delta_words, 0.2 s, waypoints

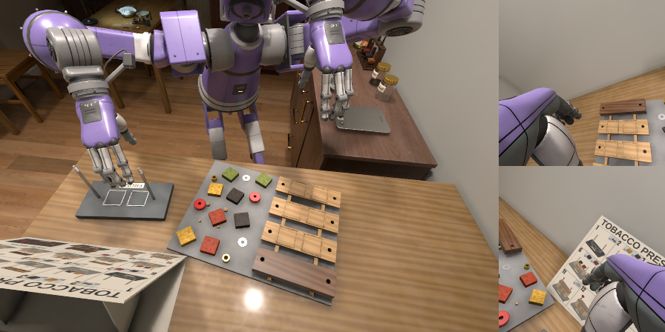R -245 395 345, 14 99 1, 21 -2 -98, 96, tips 15 -12 123, 21 106 124, 4 106 125, -13 107 122. L 148 283 431, 0 100 0, -29 0 96, 96, tips 15 12 123, 21 -106 124, 4 -106 125, -13 -107 122. Base. Camera 1438, 3 76 64, 100 -4 0

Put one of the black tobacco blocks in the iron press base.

R right 7 down 4 away 2 ccw 2 tipright 2 L right 0 B500500500
